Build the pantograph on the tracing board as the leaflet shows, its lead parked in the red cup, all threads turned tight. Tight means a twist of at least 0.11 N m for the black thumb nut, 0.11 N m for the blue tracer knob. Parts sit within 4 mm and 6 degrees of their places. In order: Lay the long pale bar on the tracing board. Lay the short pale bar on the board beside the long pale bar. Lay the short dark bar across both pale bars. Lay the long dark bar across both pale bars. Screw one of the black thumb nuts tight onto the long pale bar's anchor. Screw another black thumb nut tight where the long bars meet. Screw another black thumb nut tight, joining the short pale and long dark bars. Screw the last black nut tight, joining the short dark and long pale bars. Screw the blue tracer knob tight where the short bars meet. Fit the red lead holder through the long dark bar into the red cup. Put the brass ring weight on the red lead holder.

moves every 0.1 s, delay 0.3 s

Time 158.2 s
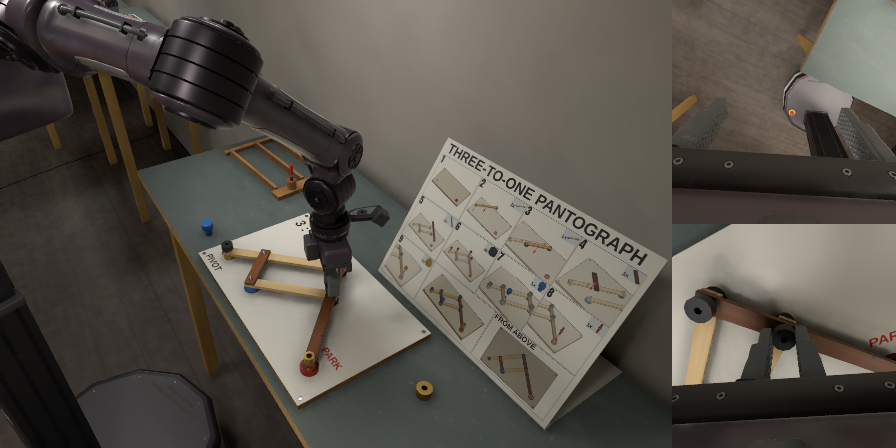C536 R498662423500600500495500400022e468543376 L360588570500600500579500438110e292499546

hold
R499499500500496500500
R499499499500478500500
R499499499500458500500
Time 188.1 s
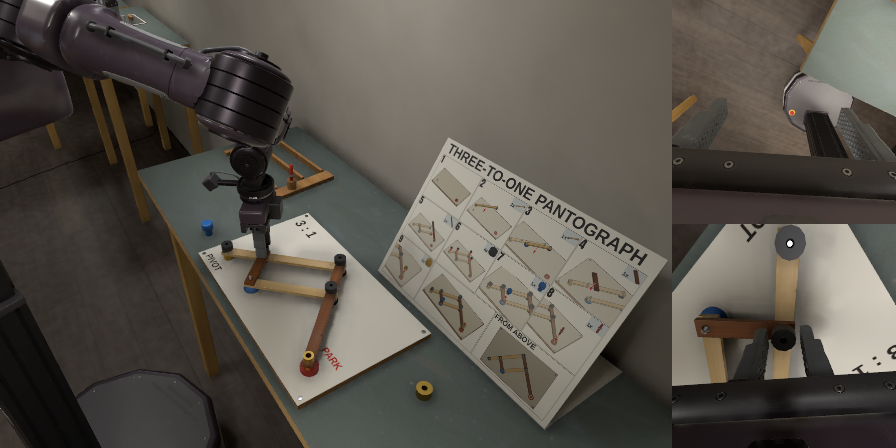C536 R463662452500600500479500598031e474555389 L360588570500600500579500438110e292499546

R499500499500448500500
R499499499500449500500
R499499499500449500500
R499499500500448500500
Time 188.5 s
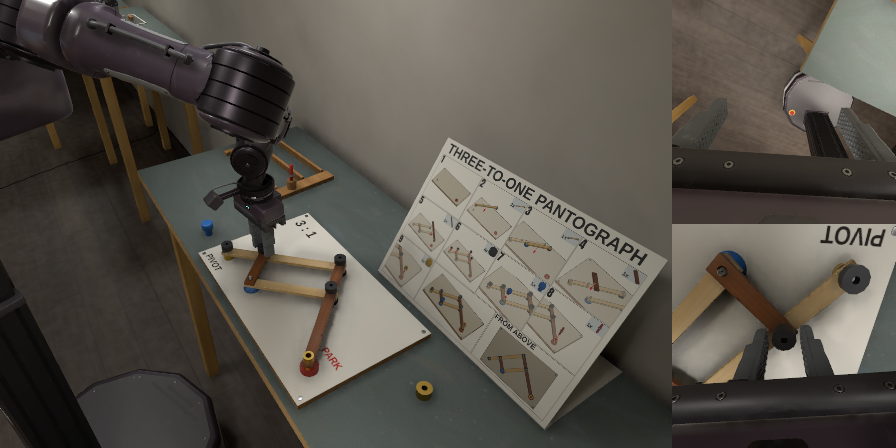C536 R463662452500600500421500562031e475554390 L360588570500600500579500438110e292499546

R499499500500448500500
R500499500500448500500
R500500499501451500500
R499500499501470500500
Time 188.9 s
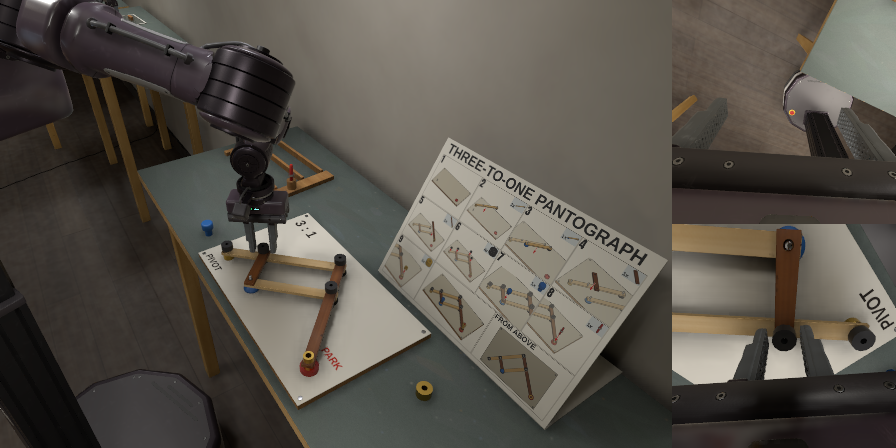C536 R463662452500600500401500489031e475554390 L360588570500600500579500438110e292499546

R499499499500490500500
hold
R499499500500500500487
hold
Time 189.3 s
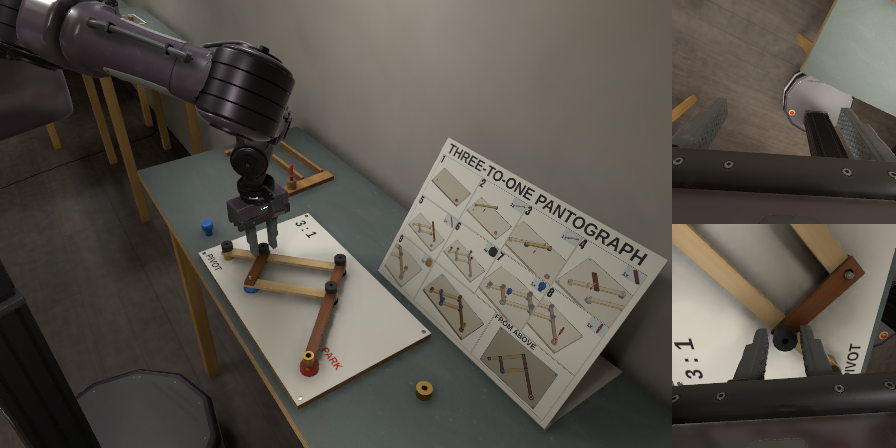C536 R463662452500600500422500437031e474553389 L360588570500600500579500438110e292499546

hold
R499500499
hold
hold
R499500499500504500500
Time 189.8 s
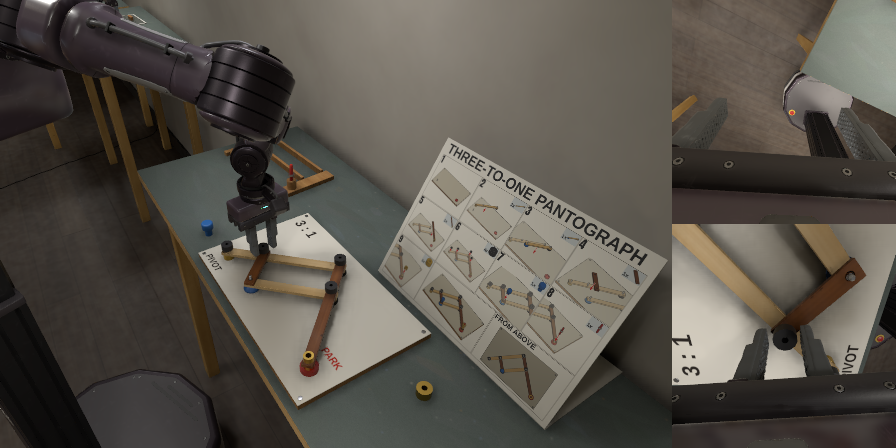C536 R463662452500600500422500437022e475553390 L360588570500600500579500438110e292499546

R499500499500522500495
R499500499500541500500e501501504
R499500499500550500500
R499500499500552500500
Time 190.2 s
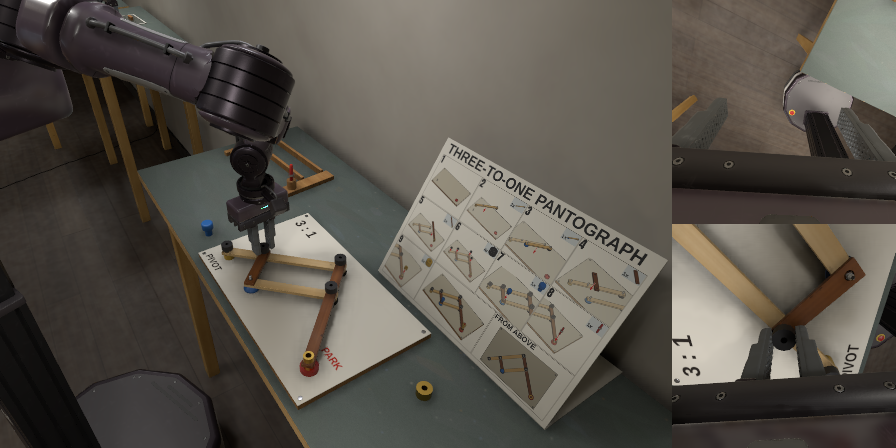C536 R463662452500600500418500443022e474553389 L360588570500600500579500438110e292499546

R499500499500552500500
R499500499500552500500
R499500499500552500500
R499500499500552500500
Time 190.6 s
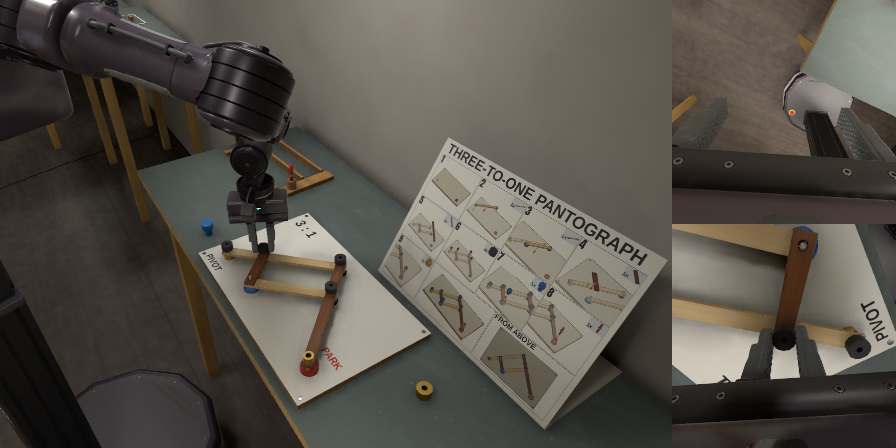C536 R463662452500600500403500523022e474554389 L360588570500600500579500438110e292499546

R499500499500552500500
R499500499500552500500e501500503
R499500499500552500500
R500500500500552500500
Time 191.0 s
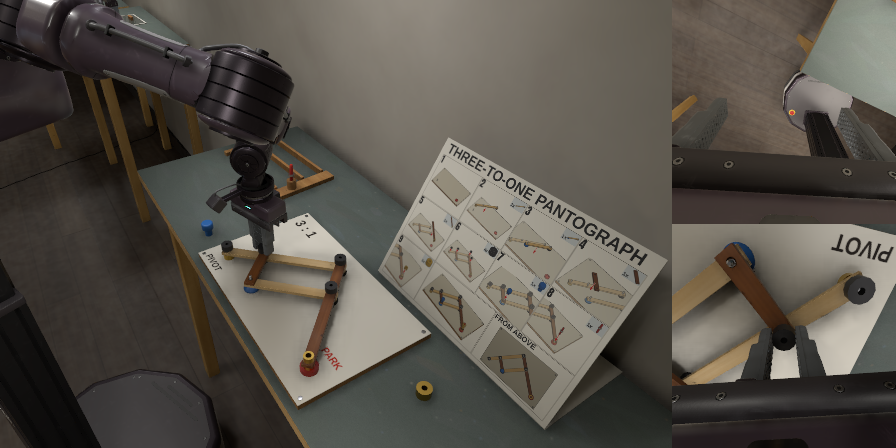C536 R463662452500600500439500580022e474554389 L360588570500600500579500438110e292499546

R500500500500552500500
R500500500501552500500
R500500499501552500500
R500500499500552500500
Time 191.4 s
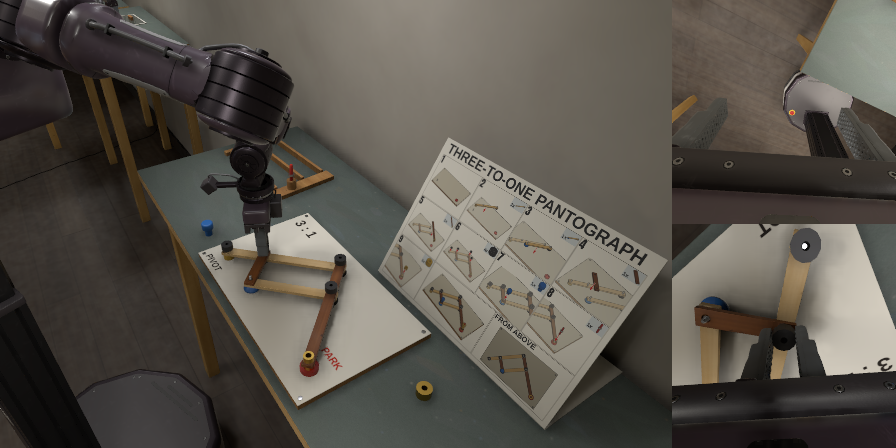C536 R463662452500600500514500599022e474555389 L360588570500600500579500438110e292499546

R499500500500552500500
R499500500500552500500
R499500500500552500500e502500503
R499500499500552500500
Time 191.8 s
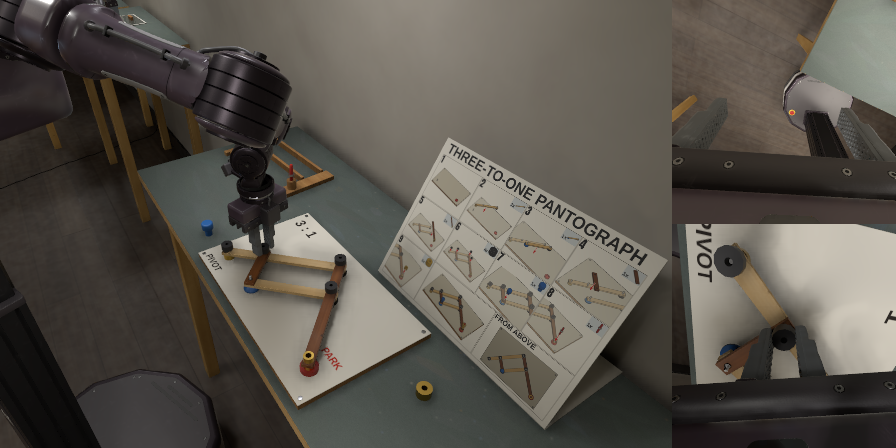C536 R463662452500600500580500560022e474555388 L360588570500600500579500438110e292499546

R499500499500552500500
R499500499500552500500
R499500499500552500500
R499500499500552500500
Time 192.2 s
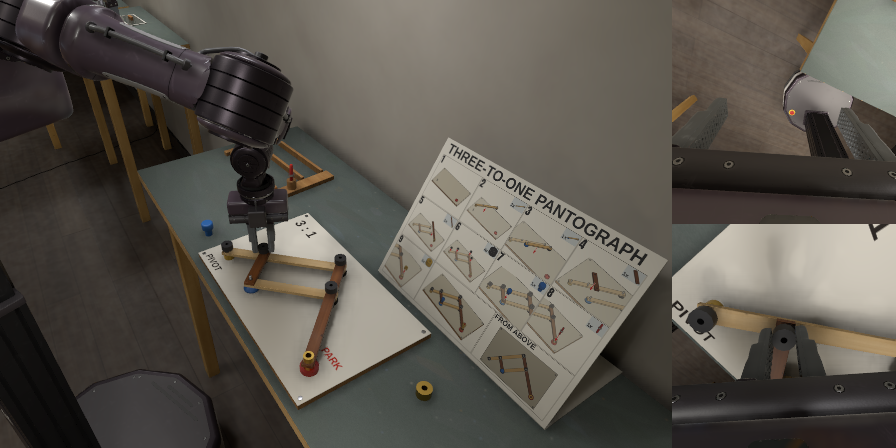C536 R463662452500600500597500476022e474555388 L360588570500600500579500438110e292499546

R499500499500552500500
R499500499500548500500
R499500499500530500500
R499500499500511500500
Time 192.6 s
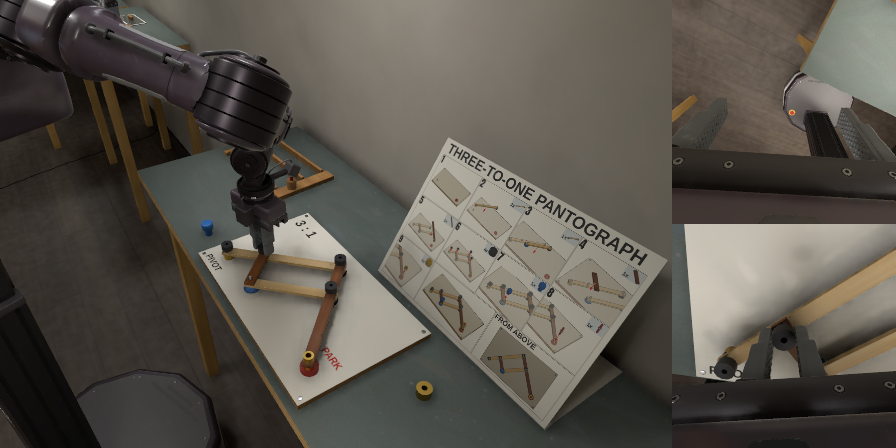C536 R463662452500600500552500414022e473556388 L360588570500600500579500438110e292499546

hold
hold
R499500499500500500510
hold
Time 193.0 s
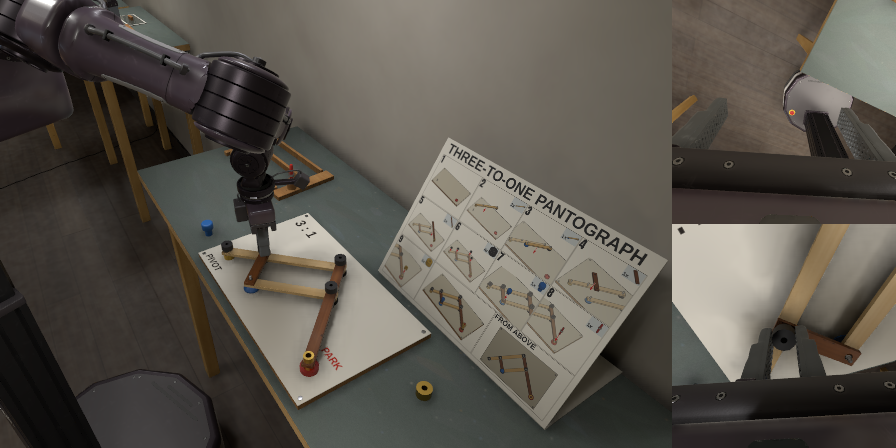C536 R463662452500600500527500404022e473556388 L360588570500600500579500438110e292499546

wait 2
R500500500
hold
R499499500500496499500
R499499500500478499500
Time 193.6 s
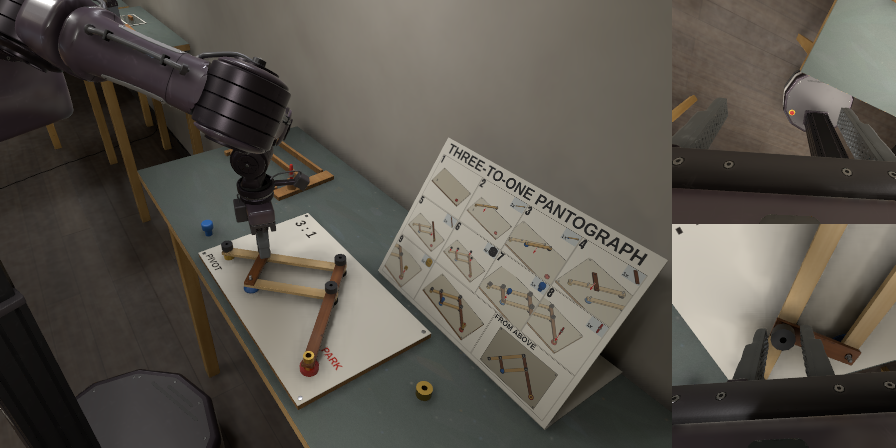C536 R463662452500600500527500404032e473556388 L360588570500600500579500438110e292499546

R499499500500459500500
R500500499500450500500
R500500499500448500500e502497503
R499499500500448500500
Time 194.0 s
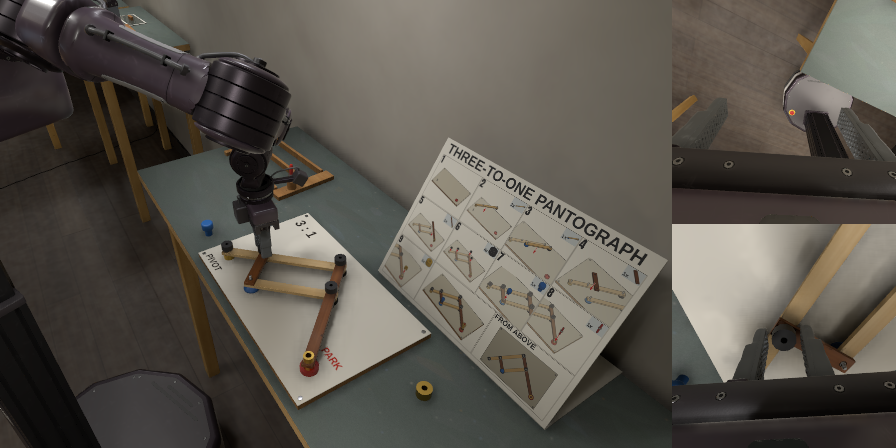C536 R463662452500600500556500417032e473556388 L360588570500600500579500438110e292499546

R499499500500448500500
R499500499500448500500
R499499499500448500500
R499499499500448500500
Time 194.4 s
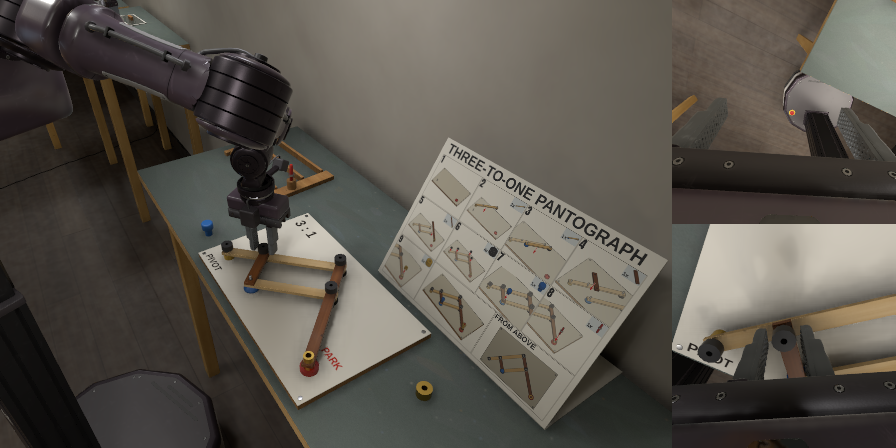C536 R463662453500600500600500491032e474555389 L360588570500600500579500438110e292499546

R499499499500448499500
R500500499500448499500
R499500499500448500500
R499499500500448500500
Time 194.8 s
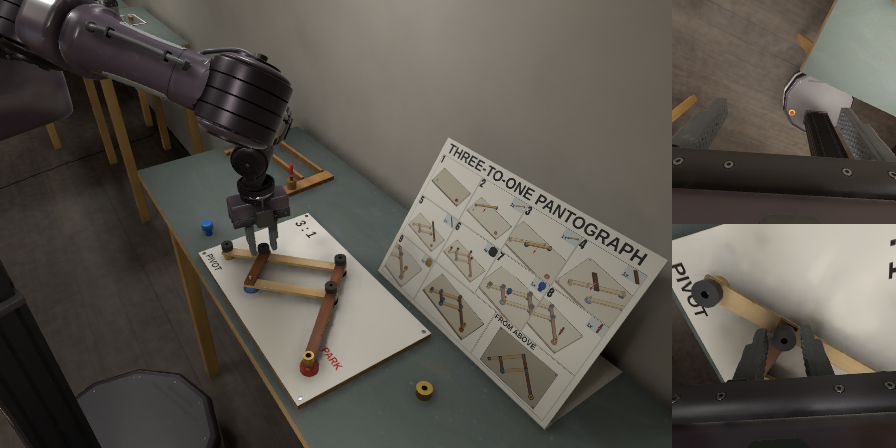C536 R463662452500600500577500564032e474555389 L360588570500600500579500438110e292499546

R499499500500448500500e503497504
R499500499500448500500
R500499500500448500500
R499499499500449500500
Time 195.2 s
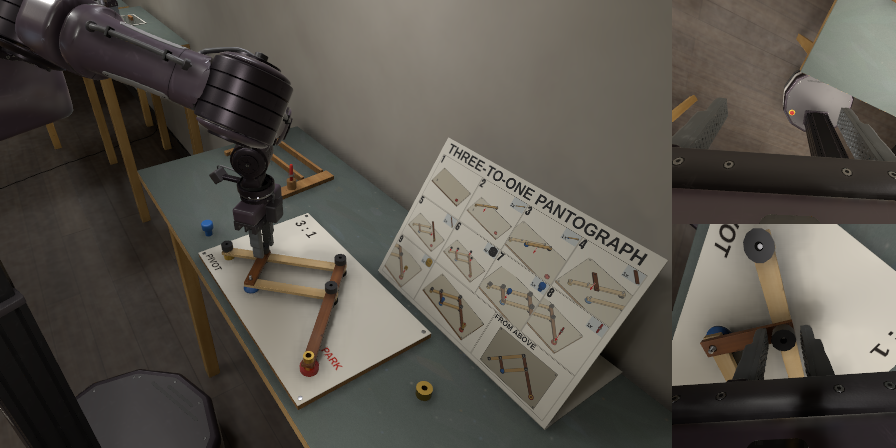C536 R463662452500600500508500600032e474554389 L360588570500600500579500438110e292499546

R499499499501448500500
R499500499500448500500
R499500499500448500500
R499499500500448500500
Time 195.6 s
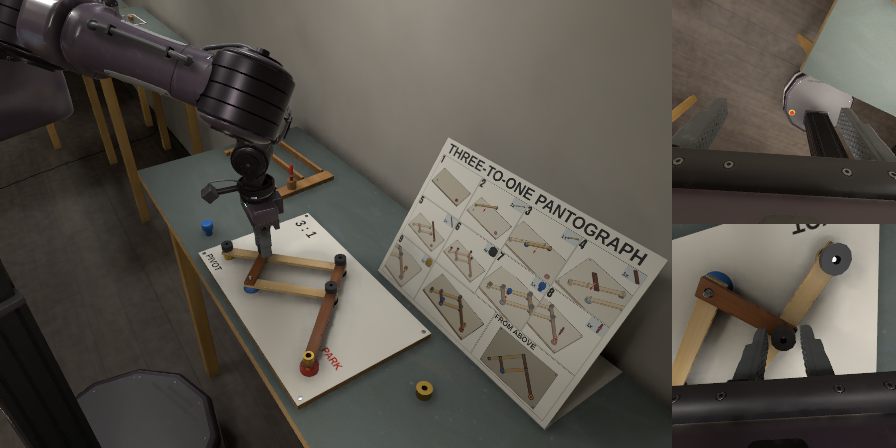C536 R463662452500600500443500582032e474554389 L360588570500600500579500438110e292499546

R500499499500448500500
R499500499500448500500
R499500499501448500500
R499499500501449500500e502496502
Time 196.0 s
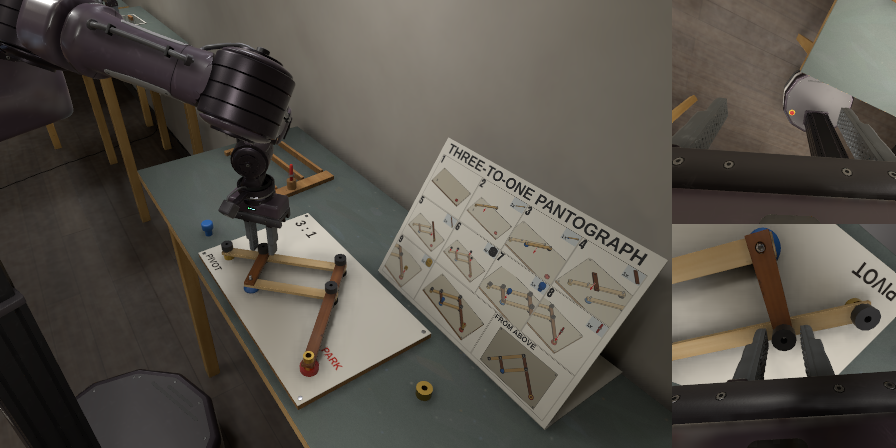C536 R463662452500600500402500518032e475554390 L360588570500600500579500438110e292499546

R500499500500452499500
R499499500500470500500
R499500499500489500500
hold
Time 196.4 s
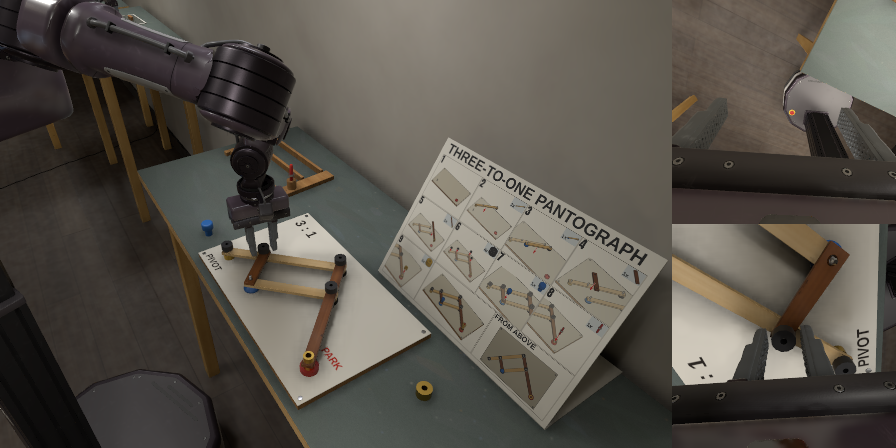C536 R463662452500600500417500445032e475553390 L360587570500600500579500438110e292499546

R499499499500500500485
hold
hold
hold
hold
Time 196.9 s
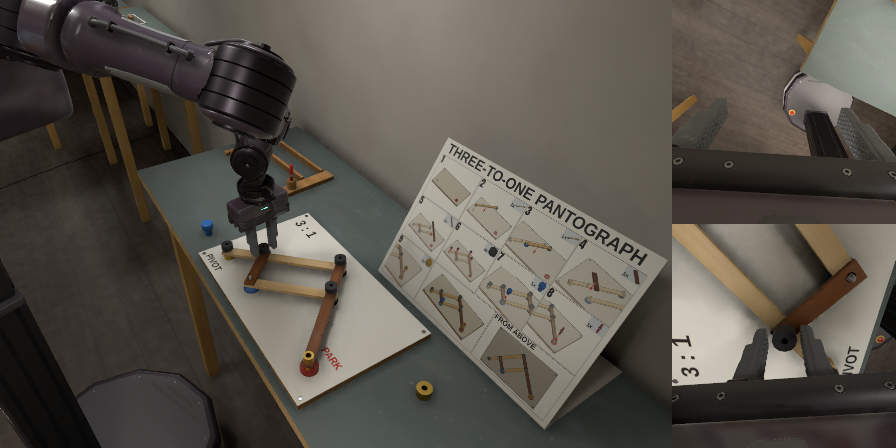C536 R463662452500600500422500437032e475553390 L360588570500600500579500438110e292499546

hold
R499500499500500500492
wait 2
R499500499500523500500
R499500499500545500500
R499500499500553500500
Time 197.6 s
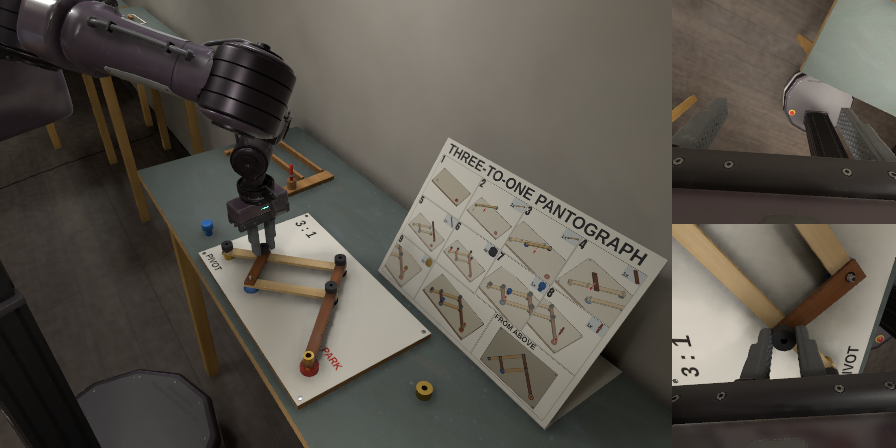C536 R463662452500600500422500437023e475553390 L360588570500600500579500438110e292499546

R499500499500554500500
R499500500500553500500
R499500500500553500500
R499500500500554500500
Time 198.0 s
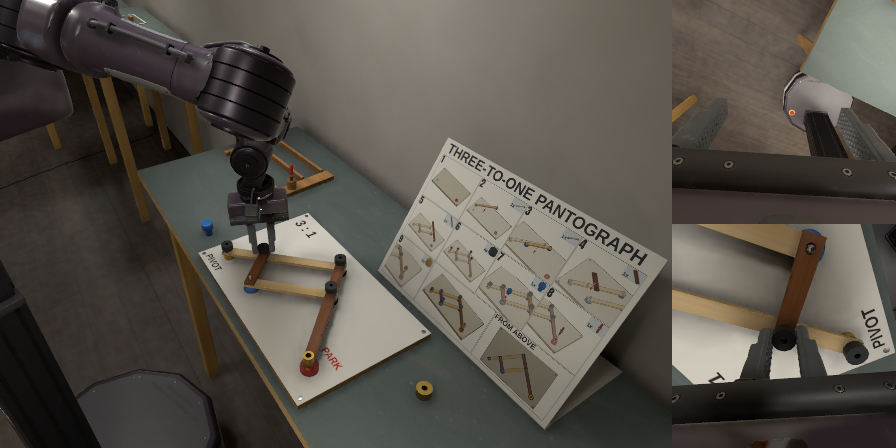C536 R463662452500600500401500516023e475554390 L360588570500600500579500438110e292499546

R499500499500554500500
R499500499500553500500
R499500499500553500500e501500502
R499500499500554500500
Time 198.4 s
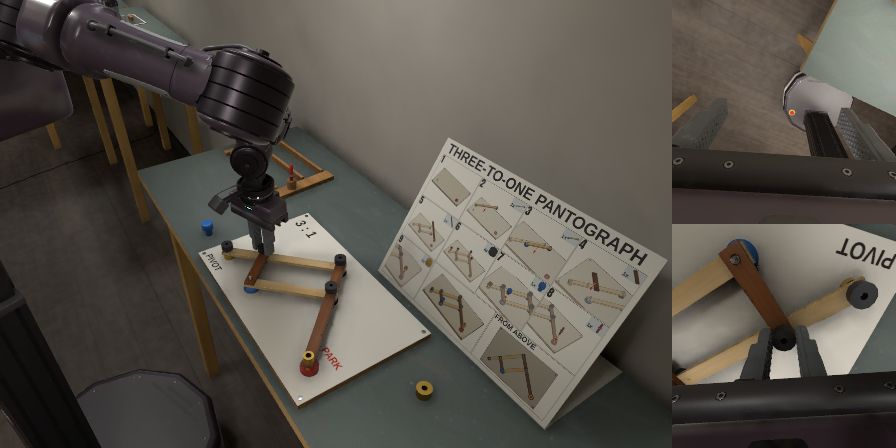C536 R463662452500600500443500582023e474554389 L360588570500600500579500438110e292499546

R499500499500554500500
R499500500500554500500
R500500500500553500500
R500500499501553500500
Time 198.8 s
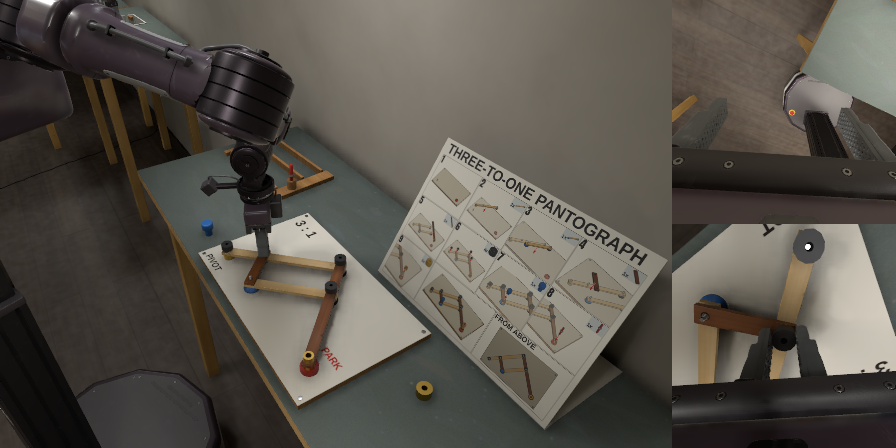C536 R463662452500600500521500598023e474555389 L360588570500600500579500438110e292499546

R499500499501554500500
R499500499500554500500
R499500500500552500500e502500504
R499500500500546500500
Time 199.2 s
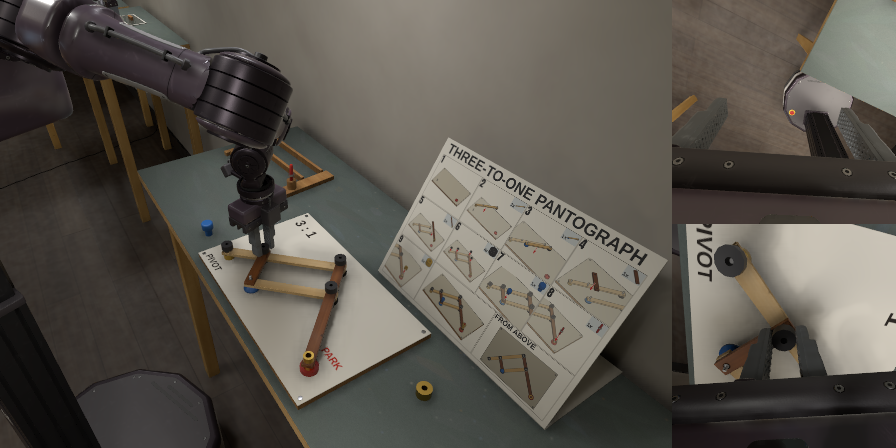C536 R463662452500600501585500552023e474555388 L360588570500600500579500438110e292499546

R499500500500538500500
R499500500500529500500
R499500499500523500500
R499500499500520500500
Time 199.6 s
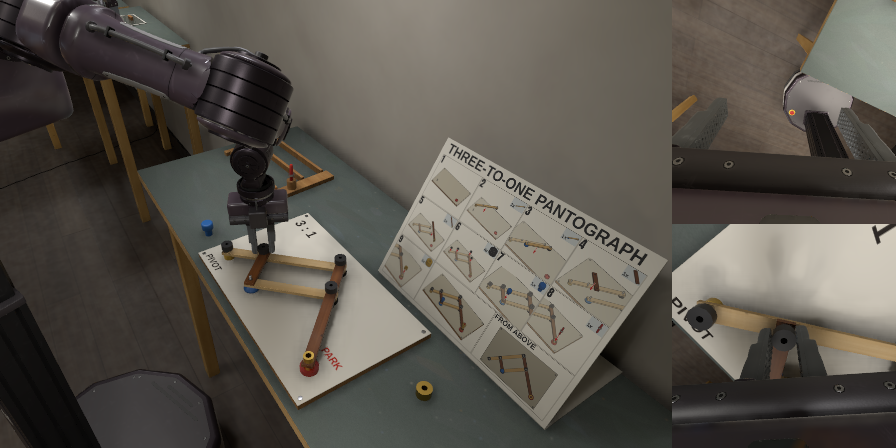C536 R463662452500600500600500496023e474555389 L360588570500600500579500438110e292499546

R500500499500518500500
R500500499500514500500
R500500499500510499500
R500500500500508499500
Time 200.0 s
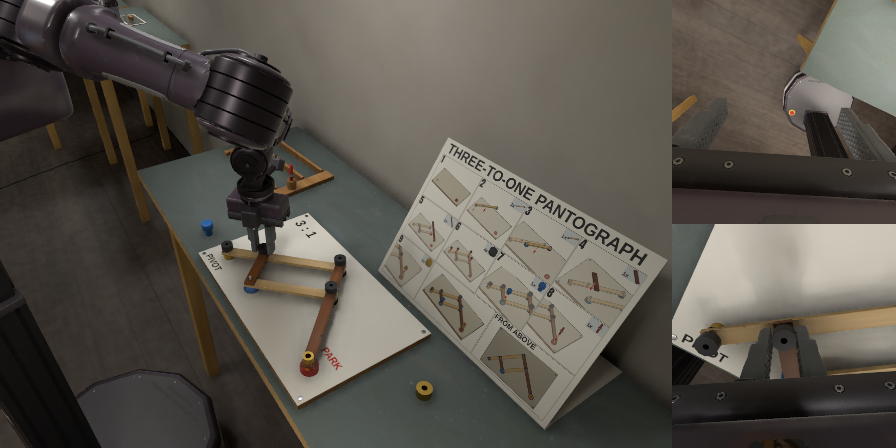C536 R463662452500600500594500466023e474555389 L360588570500600500579500438110e292499546

R500500500500507500500
R500500499500507500500
R499500499501507500500
R499500499501506500500
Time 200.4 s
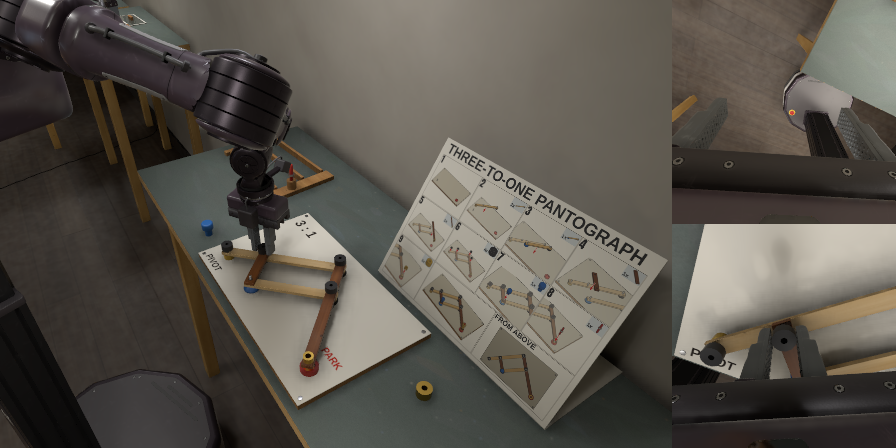C536 R463662452500600500589500454023e474556389 L360588570500600500579500438110e292499546

R499500499500506500500
R499500499500507500500
R500500500500507500500
R500500500500507500500
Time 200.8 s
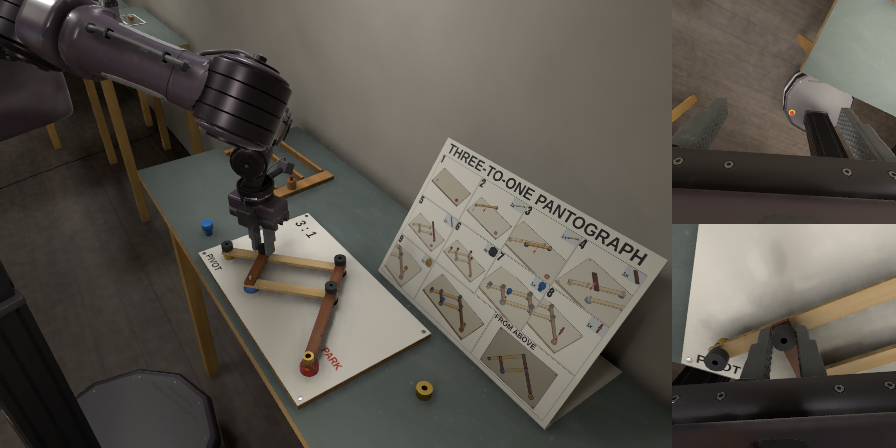C536 R463662452500600500584500445023e474555388 L360588570500600500579500438110e292499546

R500500500500507500500
R499500499500512500500
R499500499500517500500
R499500499500518500504
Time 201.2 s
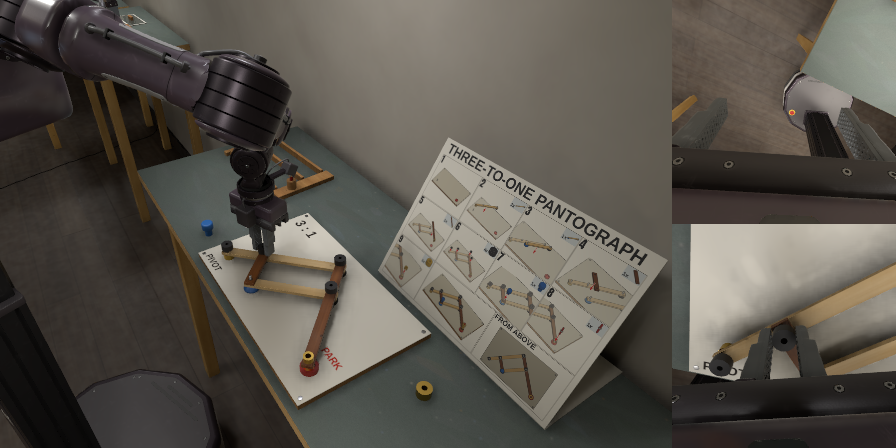C536 R463662453500600500577500436022e474556388 L360588570500600500579500438110e292499546

R499500499500519500500
R499500500500521500500
R499499499500493500500
hold
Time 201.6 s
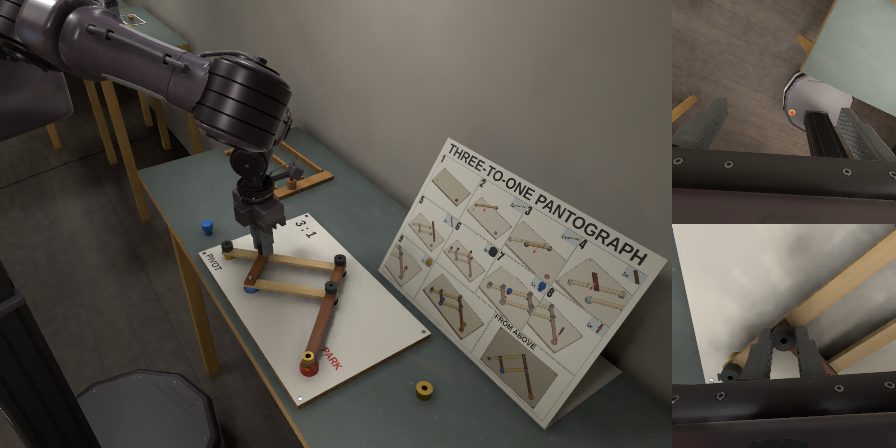C536 R463662452500600500560500420023e473556388 L360588570500600500579500438110e292499546

hold
hold
hold
R499499499500510500500
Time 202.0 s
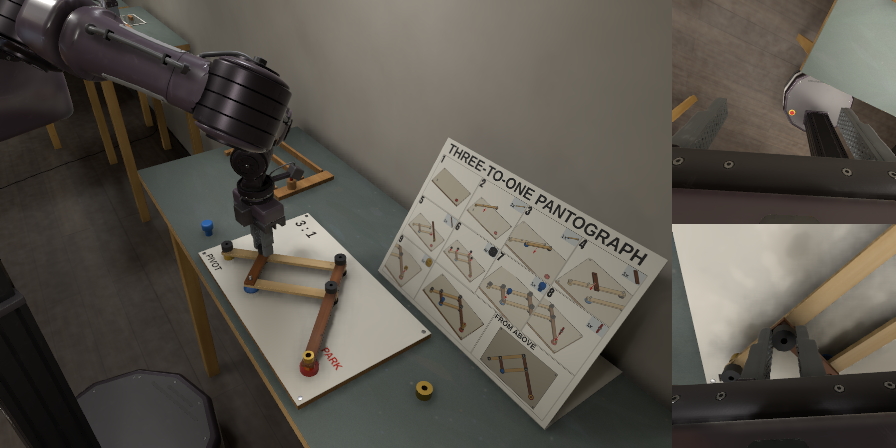C536 R463662452500600500565500424022e473556388 L360588570500600500579500438110e292499546

R499499499500518500500
R499500500500517500500
R500500500500513500517
R500499500500508500500
hold
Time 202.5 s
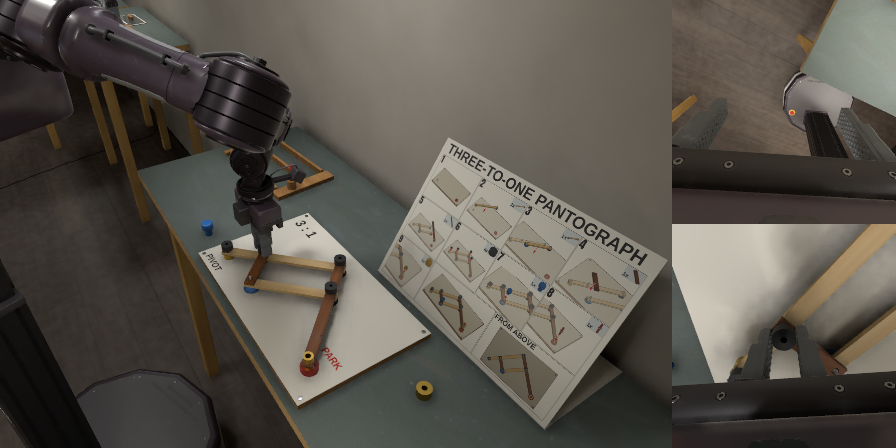C536 R463662452500600500550500413023e473556388 L360588570500600500579500438110e292499546

hold
hold
hold
hold
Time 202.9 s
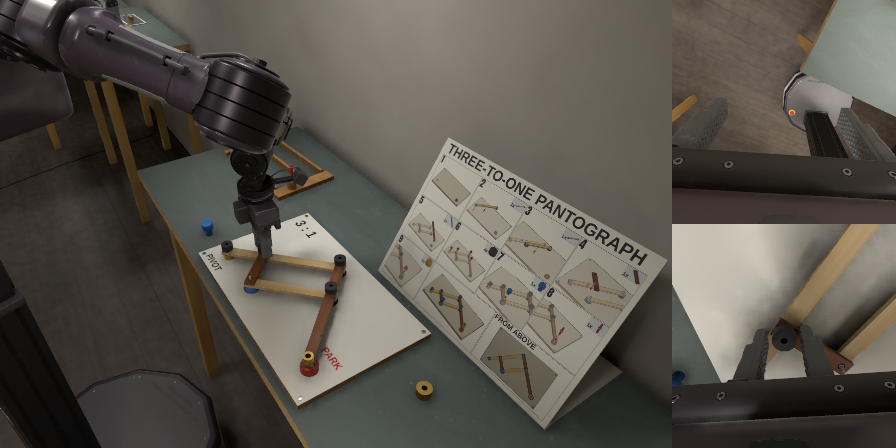C536 R463662452500600500544500410040e473556388 L360588570500600500579500438110e292499546

R499500499
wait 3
R499489499
R497478501500498500503
R490473507500489499500
R482475513500478499500
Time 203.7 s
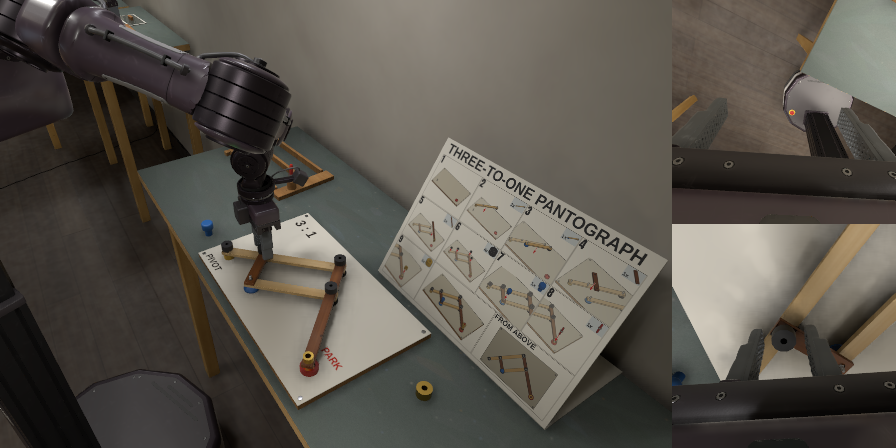C536 R463661452500600500544500410040e473556388 L360588570500600500579500438110e292499546

R475484519500469500500
R471493522500464500500
R470497523500462500500e507517534
R469499523500462500500e507514539
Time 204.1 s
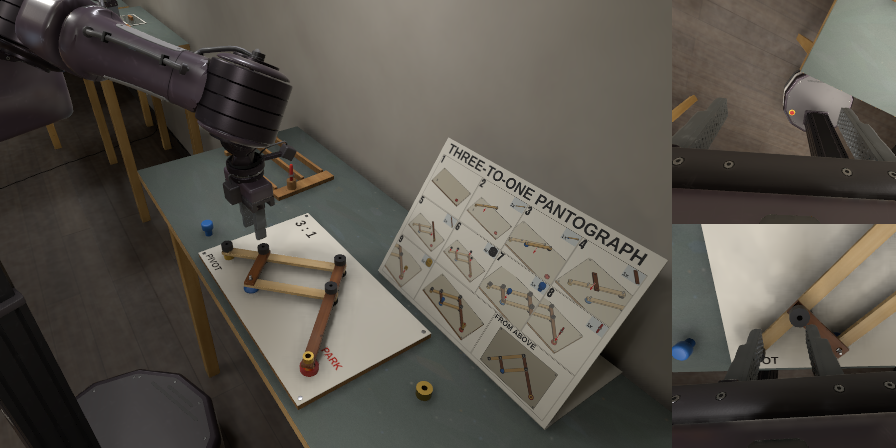C536 R454651459500600500573500432043e475556391 L360588570500600500579500438110e292499546

R468500523500462500500e509505545
R468500523500462500500e509497551
R469500523500462500500e507490555
R471501522500463500500e502490554
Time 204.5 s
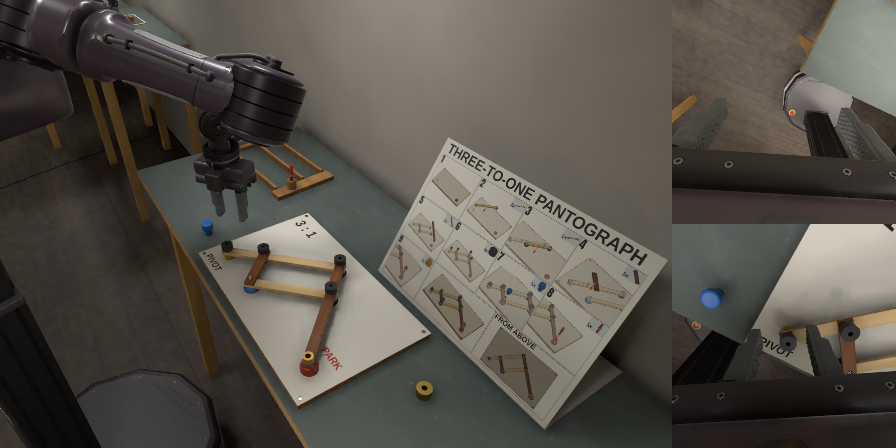C536 R443651468500600500597500477043e478562407 L360588570500600500579500438110e292499546

R476505518500469500500e498498542
R481510513500476500500
R488512507500485500500
R494512502500494500500
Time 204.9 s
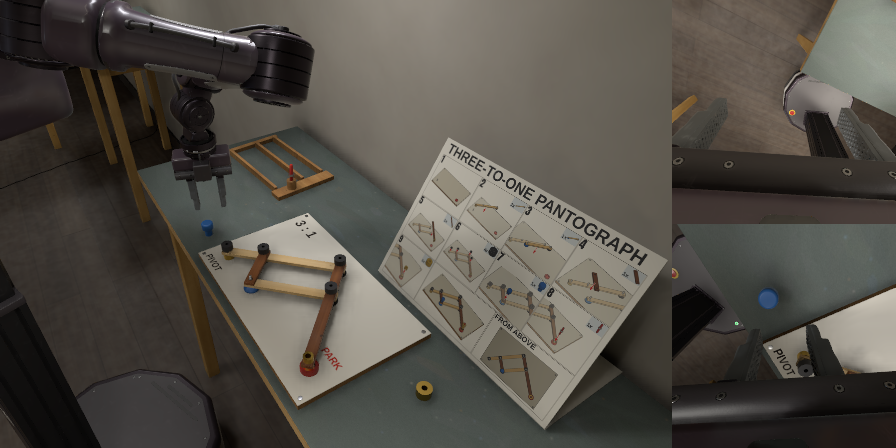C536 R431652478500600500595500530043e479559428 L360588570500600500579500438110e292499546

R499509500
R500505499
R500502499
hold
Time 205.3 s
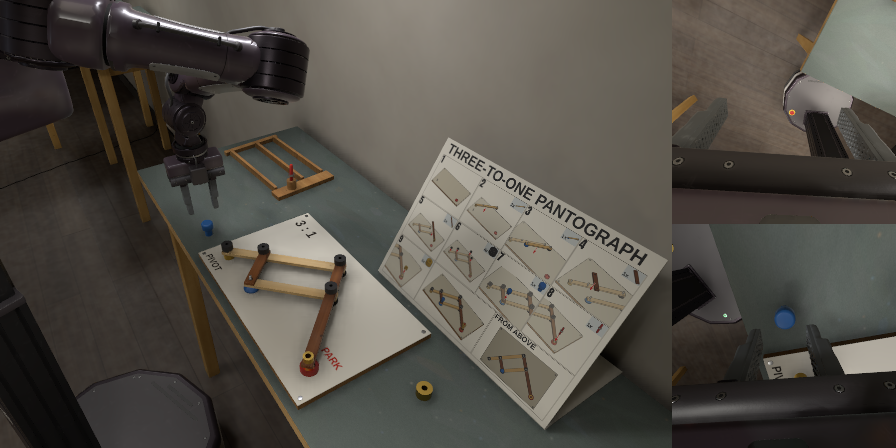C536 R427657481501600500590500543043e478562434 L360588570500600500579500438110e291499546

hold
hold
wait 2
R500500498
hold
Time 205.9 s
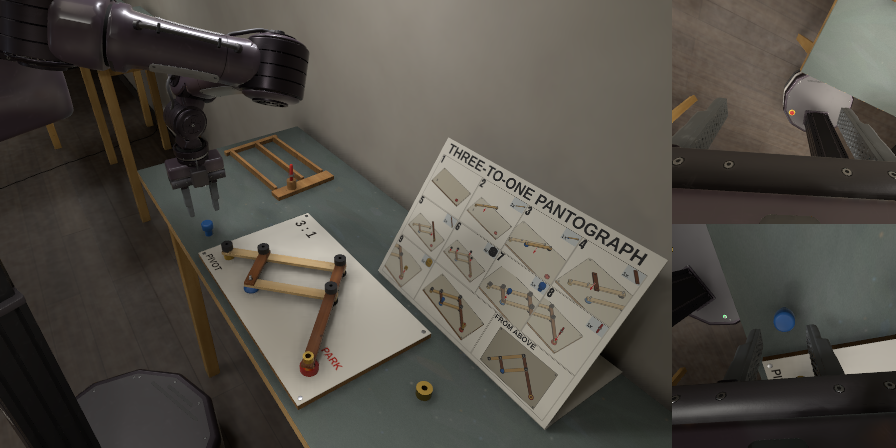C536 R427657481500600500590500543043e478562433 L360588570500600500579500438110e292499546

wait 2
R499505499
R500512500
R500517500
R500520500
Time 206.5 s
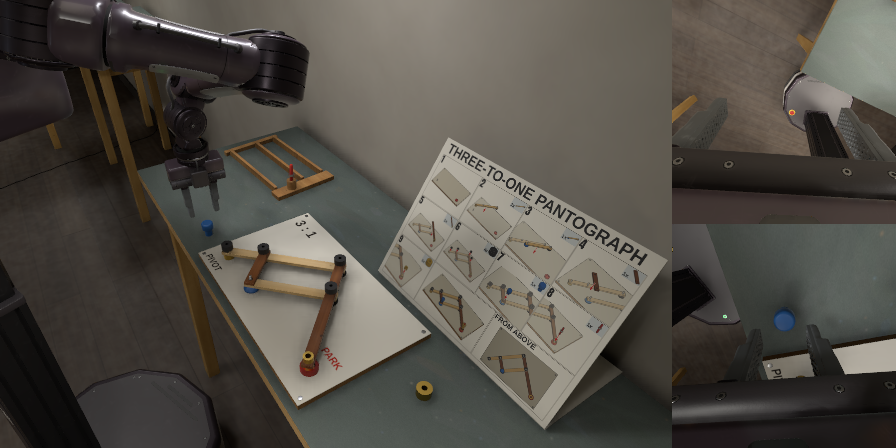C536 R428658480500600500590500543043e478563433 L360588570500600500579500438110e292499546

R500517499
R500512499
R499507499
R499503499
